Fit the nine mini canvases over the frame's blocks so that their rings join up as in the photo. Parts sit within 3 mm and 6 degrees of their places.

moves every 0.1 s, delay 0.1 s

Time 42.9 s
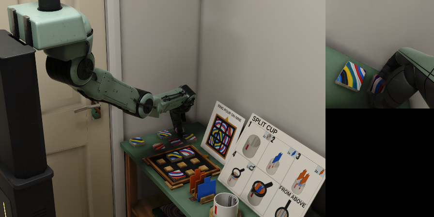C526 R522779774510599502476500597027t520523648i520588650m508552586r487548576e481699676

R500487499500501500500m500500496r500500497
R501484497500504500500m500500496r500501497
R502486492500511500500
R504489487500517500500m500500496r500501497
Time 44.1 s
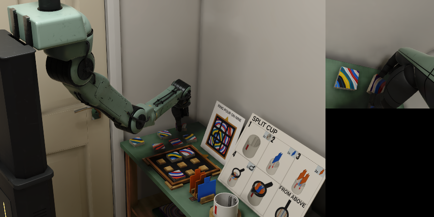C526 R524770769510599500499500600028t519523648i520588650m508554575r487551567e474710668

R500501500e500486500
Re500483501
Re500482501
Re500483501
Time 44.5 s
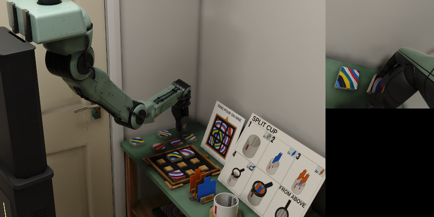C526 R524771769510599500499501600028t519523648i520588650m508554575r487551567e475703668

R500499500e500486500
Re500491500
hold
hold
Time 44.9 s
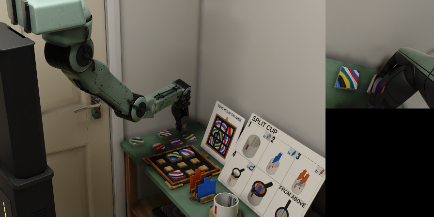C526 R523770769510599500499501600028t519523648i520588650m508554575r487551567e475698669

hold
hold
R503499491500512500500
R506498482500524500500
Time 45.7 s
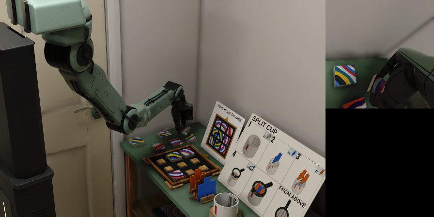C526 R527769759509600496543500590028t519523648i520588650m508554575r487551567e465710658

R508499477499531500500
R508498476499532500500
R508499475499533499500
R509500474499535499500
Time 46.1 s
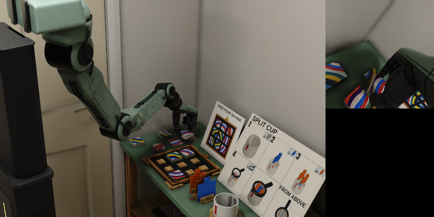C526 R530769748505600492580500560028t519523648i520588650m508554575r487551567e461712656

R509500472499537500500
R510500470499539500500
R511501468498541500500
R511502467498542500500
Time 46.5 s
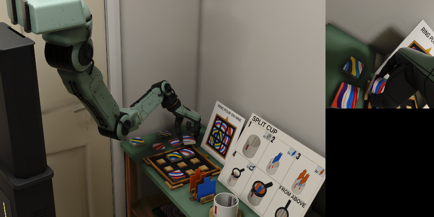C526 R534769735500600491600501506028t519523648i520588650m508554575r487551567e463710660

R511502468498542500500
R510503467498542500500
R510503468498541500500
R510503469498539500500
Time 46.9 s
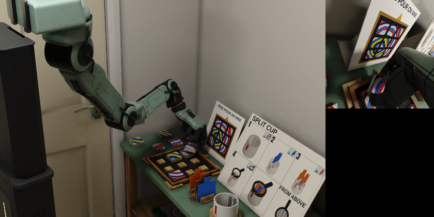C526 R538771721494600492583501444028t519523648i520588650m508554575r487551567e470703666

R508502473499534500500
R505501481499524500500
R503500489499514501500
R501499495
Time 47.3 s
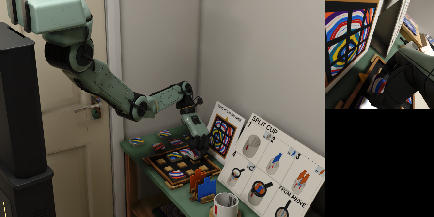C526 R541772711492600495551500414028t519523648i520588650m508554575r487551567e478696670

hold
R500500500499500500500
hold
hold
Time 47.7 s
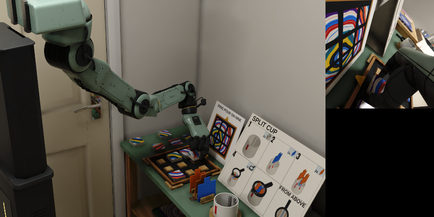C526 R541772710491599495549500413028t519523648i520588650m508554575r487551567e478695670

R500502500
R500504500500501500500
R500506500
R500506501500501500500
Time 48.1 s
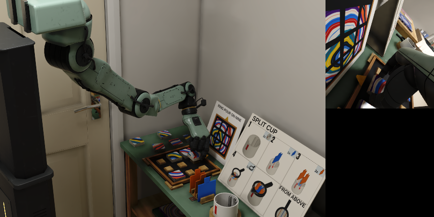C526 R541773710491599495548500412028t519523648i520588650m508554575r487551567e479694671

R500505500
R500503500t502510499
hold
hold
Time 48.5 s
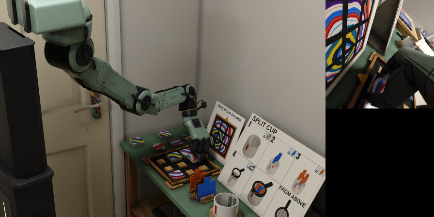C526 R541775710491599494548500412028t520523649i520588650m508554575r487551567e480693672

R500501500t501508499i501492499
R500502500t500503500i500497500
Rt499500500i500501500
Rt499499500
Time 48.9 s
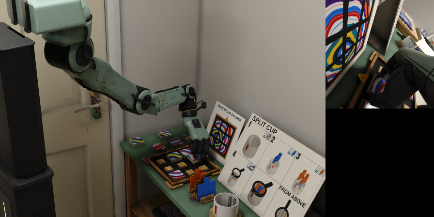C526 R541775710491599495548500412029t520523649i519589650m508554575r487551567e480693672

R500500500t500498500
Ri501500500
R500499500t500495500i500502500
R500498501t500492500i500506500m500499504r500499503
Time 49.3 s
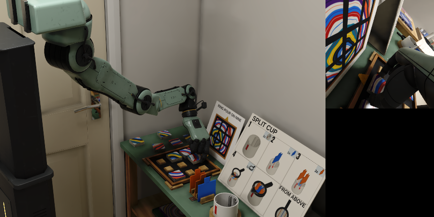C526 R542775710491599495548500412030t520523649i520590650m508554575r487551567e480693672

R500497501t500491500i500506500m500499507r500497507
R499495501t500491500i500503500m500500507r500497508
R498494502500498500500t500491500m500500507r500499507
R496492506501496499500t500498500m500500507r500500505
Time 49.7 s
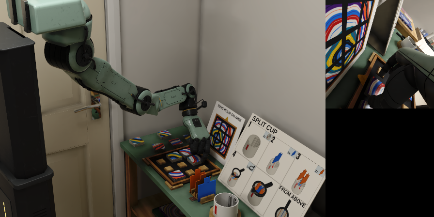C526 R541773711491599495548500412041t520515649i520596650m508553583r487548575e479694671

R490492515502488497500t500502500
R482492525503479495500t500504500m500500503r500500502
R476493534505473494500
R472495540507468494500r500500501
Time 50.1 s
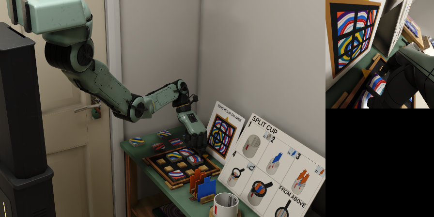C526 R536770719497600497567500426040t520516649i520596650m508553589r487548579e468703667

R471498544509465494500
R470500546510463495500
R469501547511461497500
R469503548512460498500
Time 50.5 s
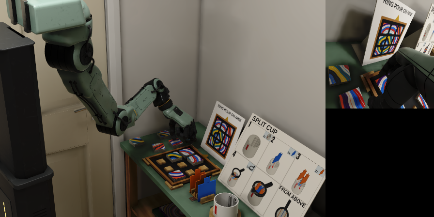C526 R523769740503599510596500472039t520516649i520596650m508553589r487548580e455713658

R471505547512462499500
R473506545512464501500
R479505536510471502500
R487503523507481502500
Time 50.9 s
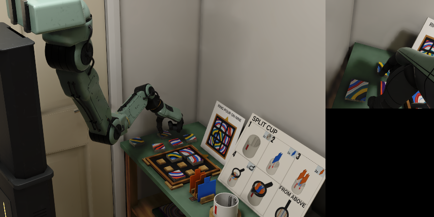C526 R510771760493597524596500528039t520516649i520595650m508553589r487548580e453715654

R493501512505490502500
R498500505
R500500501
hold
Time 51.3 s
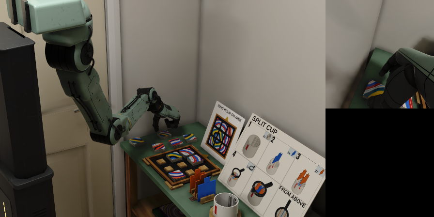C526 R507771765488595528592500540039t520516649i520595650m508553589r487548580e454715654

hold
R500503500
R500509500
R500513501500499500500
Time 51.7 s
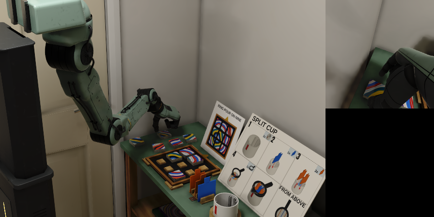C526 R507773765488595528592500540039t520516649i520595650m508553589r487548580e454715654

R500514501
R500512500
R500509499
R500505499
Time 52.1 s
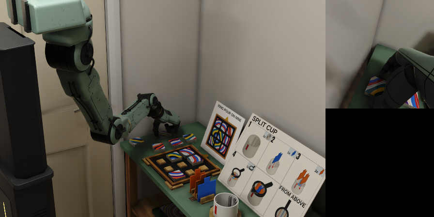C526 R507779766487595528591500541039t520516649i520595650m508553589r487548580e454715655

hold
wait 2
Rt500503500i500496500
Rt500507500i500493500
Rt500510500i500490500
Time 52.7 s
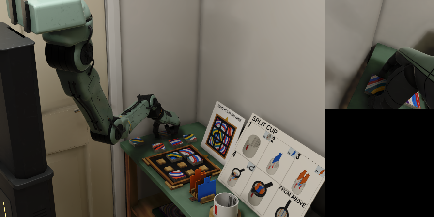C526 R507779765487595528591500541036t520518649i520593650m508553589r487548580e454715655

Rt500511500i501489500
Rt500499500i500499500
Rt500502499i500496499r500500499
Rt501506498i501493498m500500496r500500496
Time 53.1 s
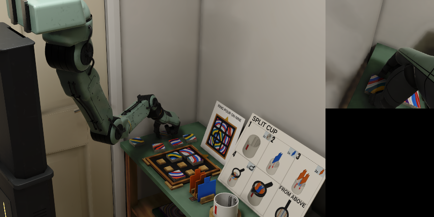C526 R507779765487595528591500541030t520522649i520588650m508553589r487548580e454715655

Rt500510498i501491498
R500497501m500500496r500500496
R500494501t500510499i501490499m500500496r500500497
R500489499500499500500t501510499m500500496r500500497
